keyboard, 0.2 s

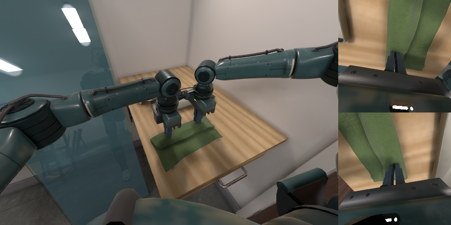R 118 391 392, 1 100 -1, -42 1 91, 7. L -5 393 325, 0 100 0, 41 0 -91, 4. Base. Head -16 42. Camera 1251, 0 67 74, 100 0 0

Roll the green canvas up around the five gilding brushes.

R> d2 s3 z2 L> d2 s4 z3
